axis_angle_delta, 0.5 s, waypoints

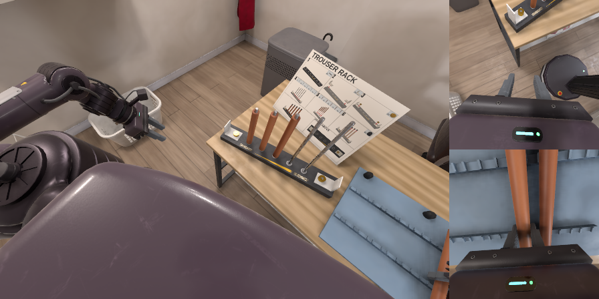R 372 -571 40, 0 -1 -100, -21 -98 1, 25. L 301 413 191, 35 -35 -87, -71 -71 0, 41. Base. Head 31 60. Camera 110 33 693, 43 26 -87, 51 -86 0

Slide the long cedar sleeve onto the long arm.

right position: 3.1 3.6 8.6; rotation: -0.12 -0.95 0.29 14.5; gripper: 0.0
left position: 0.0 0.0 0.0; rotation: -0.94 -0.27 0.19 0.1
base: 0.0 0.0 0.0
head: -0.1 0.0
